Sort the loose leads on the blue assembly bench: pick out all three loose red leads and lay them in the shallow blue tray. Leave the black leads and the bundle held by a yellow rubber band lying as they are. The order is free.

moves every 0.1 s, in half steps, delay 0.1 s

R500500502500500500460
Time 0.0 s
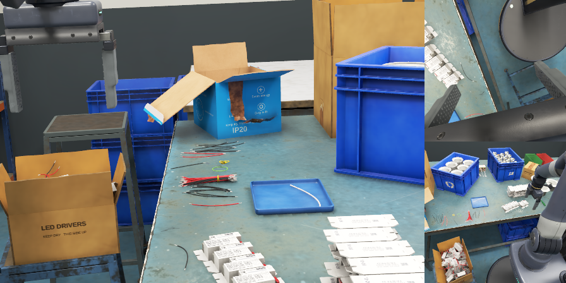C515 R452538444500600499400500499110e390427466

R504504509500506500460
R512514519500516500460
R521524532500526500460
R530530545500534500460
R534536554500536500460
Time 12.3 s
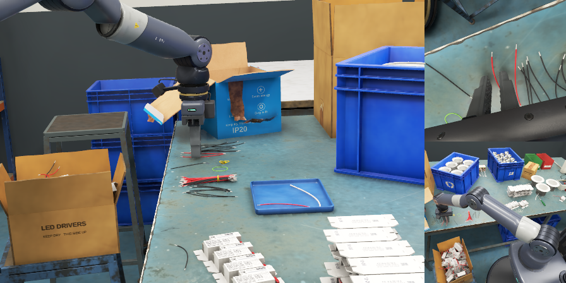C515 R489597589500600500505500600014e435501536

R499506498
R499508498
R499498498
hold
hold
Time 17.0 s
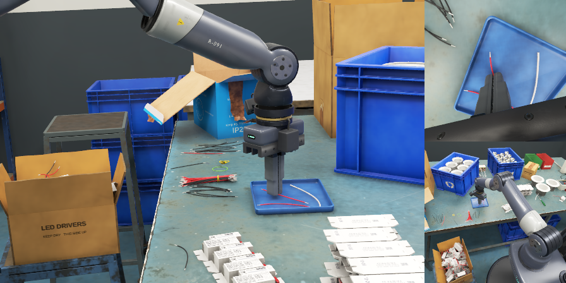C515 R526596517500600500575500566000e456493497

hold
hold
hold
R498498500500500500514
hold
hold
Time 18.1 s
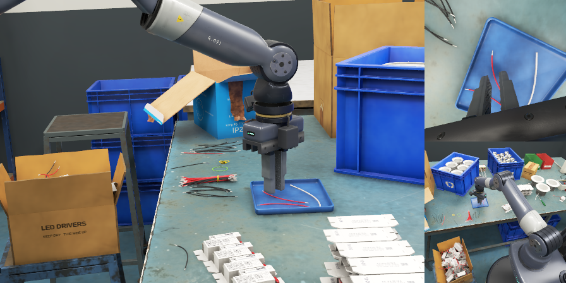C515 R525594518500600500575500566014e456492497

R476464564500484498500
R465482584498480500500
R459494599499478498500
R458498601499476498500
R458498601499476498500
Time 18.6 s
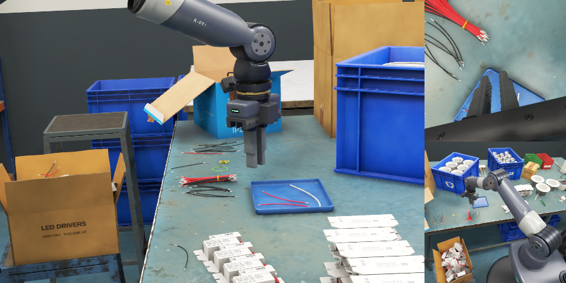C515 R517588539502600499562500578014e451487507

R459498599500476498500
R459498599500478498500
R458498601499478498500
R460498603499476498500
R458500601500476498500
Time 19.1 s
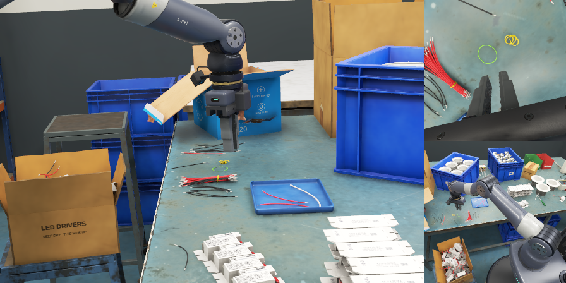C515 R507588566504600498543500590014e444490522

R459502597500476498500
R463502590500476498500
R469512577500478498500
R478526554499478498500
R486534533499480498500
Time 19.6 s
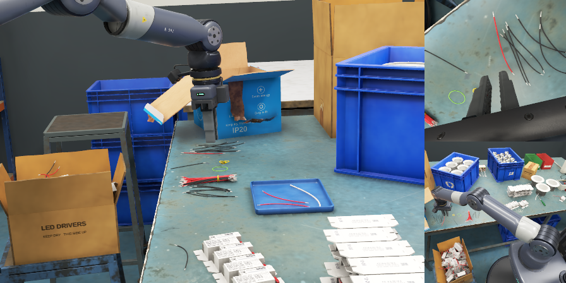C515 R497590591506600498523500597014e437502535

R494530515500486498500
R497520503502492499500
hold
hold
hold
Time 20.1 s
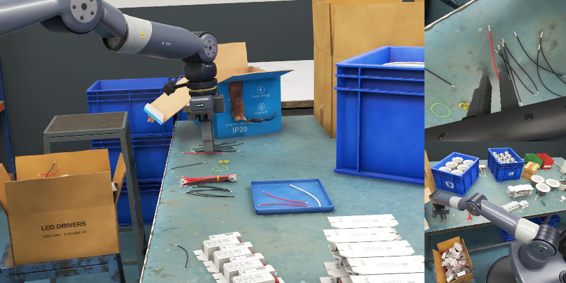C515 R496596594508600499513500599014e435510538

hold
hold
hold
R500498498
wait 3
R499500498
R499504498
R500508498
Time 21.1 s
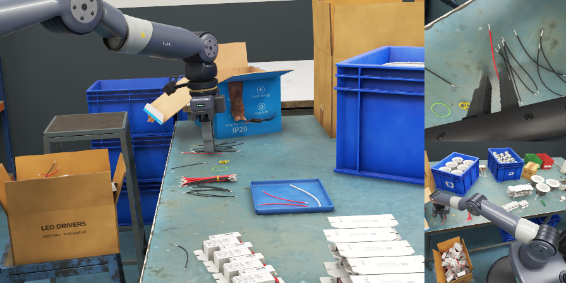C515 R496596594507600499514500599014e435510537

R500508498
R499506498
R499506498
R498508500
R498498500
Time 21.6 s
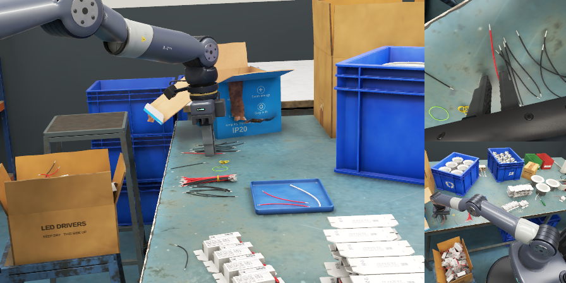C515 R496598594507600499514500599014e436513537

hold
hold
hold
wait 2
R500498498500500500497
hold
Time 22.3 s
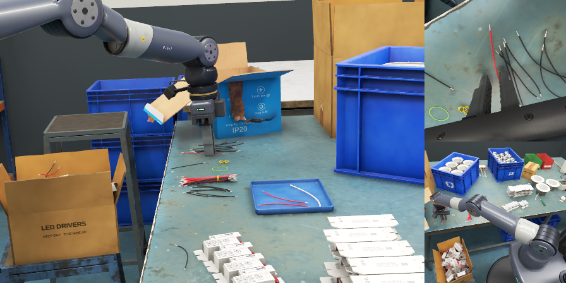C515 R496598594507600499514500599014e436512537

R499498498500500500497
hold
R498498500500500500497
hold
hold
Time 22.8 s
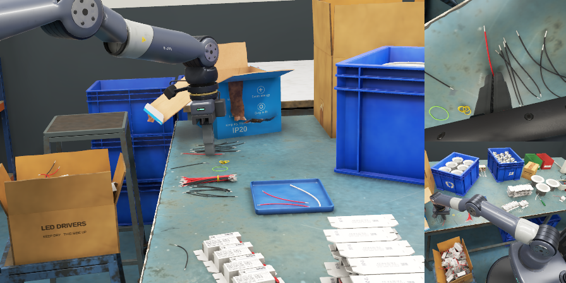C515 R496598594507600499514500599001e436513537

R499488498
R499478498
R500466500
R500460500
R499464498
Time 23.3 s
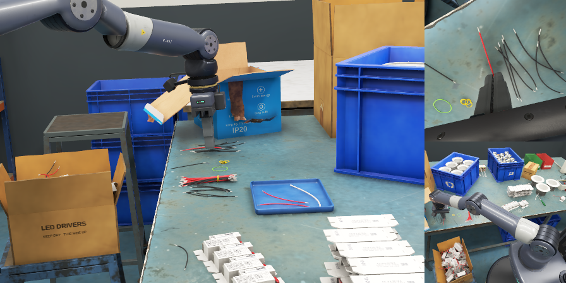C515 R497593594507600499514500599001e435509537

R499470498
R499482498
hold
hold
R507498479500504500500
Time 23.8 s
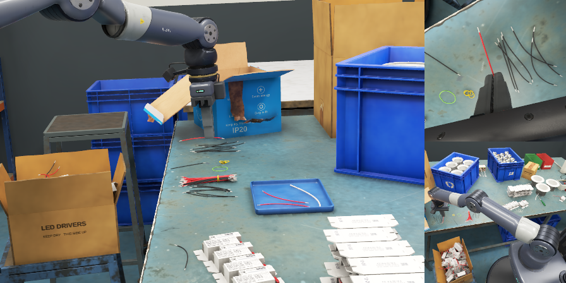C515 R496588594507600499514500599001e435505537

R518496459500508500500
R529494441501512502500
R535496426501514502500
R539498417501514502500
R543496412501514502500
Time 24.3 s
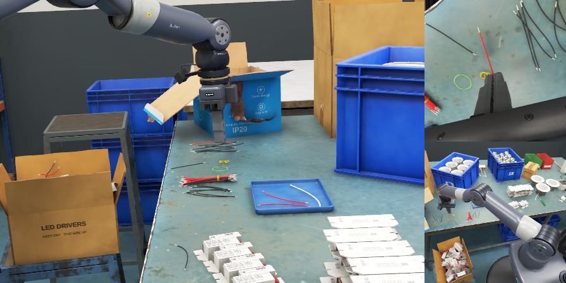C515 R505588577505600499524500597001e441497529

R543496412500516502500
R543496410500516502500
R544496412502514500500
R543496412502514500500
R543496412500514502500
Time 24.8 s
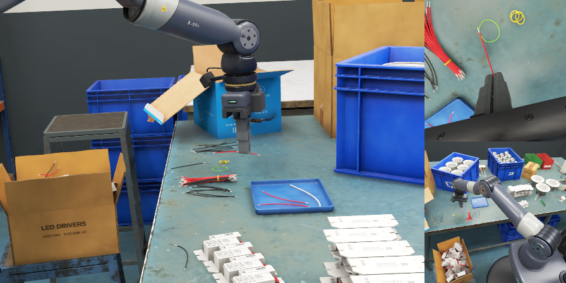C515 R516587555504600500536499593001e447493519

R543496412500514502500
R543496410500516502500
R543498412500516502500
R542500416501514502500
R538504421501514502500
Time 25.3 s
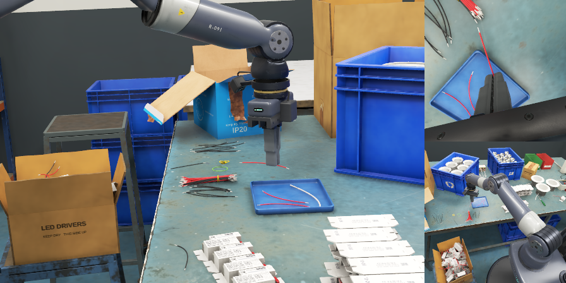C515 R528587531501600499549500587001e454494506

R530518437500514500500
R519534457500514500500
R510536478500510500500
R502530490500506500500
R499520498500504500500
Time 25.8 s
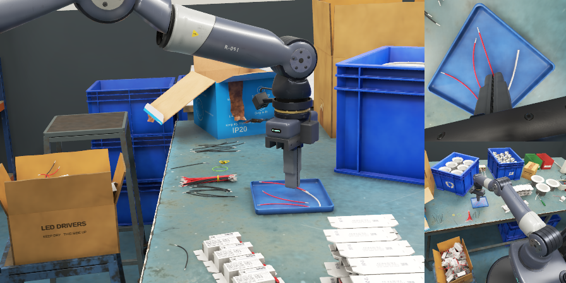C515 R534594519500600500559500581001e458503498

R498512500
R500506502
hold
hold
hold
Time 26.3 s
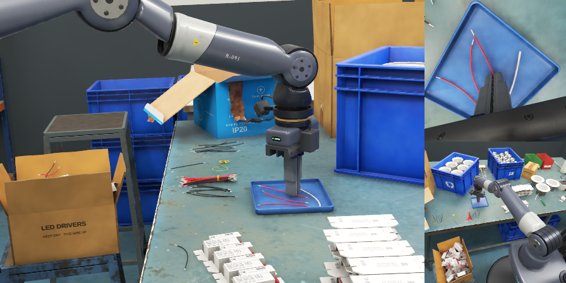C515 R534597519500600500560500580001e459506497

hold
hold
R498498501
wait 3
R498498500500500500513
hold
hold
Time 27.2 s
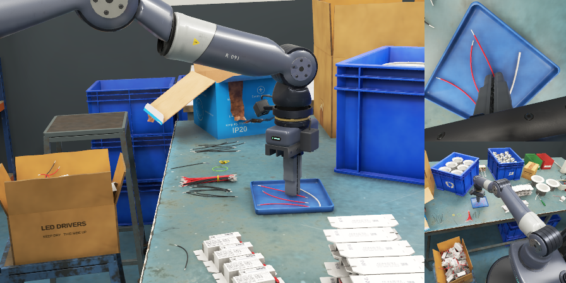C515 R534597519500600500560500580006e459506498

hold
R498490500
R498476500
R496460499500500500536
R492446498
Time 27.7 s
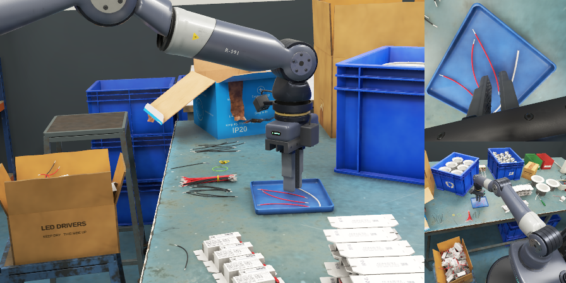C515 R534593519500600500560500580014e459504498

R486430497
R477420494
R469422490
R464430489
R466446489
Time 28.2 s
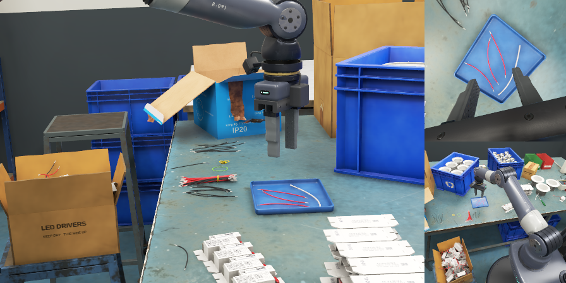C515 R528573517500600500560500580050e453481496

R469458492
R479472495
R490486498
hold
hold
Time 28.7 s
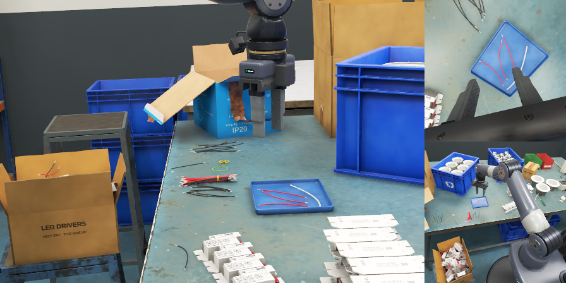C515 R523567516500600500560500580050e449474495

hold
hold
hold
hold
hold
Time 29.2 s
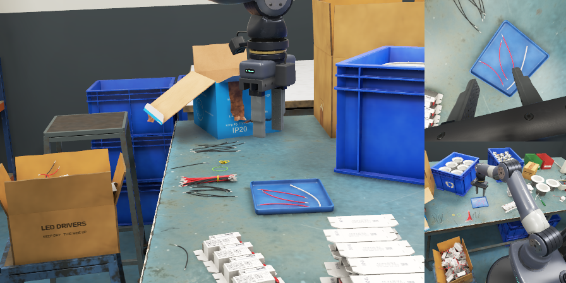C515 R523567516500600500560500580050e449474495

hold
hold
hold
hold
hold
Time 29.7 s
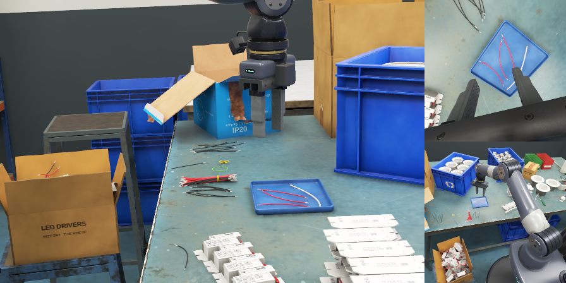C515 R523567516500600500560500580050e449474495

done
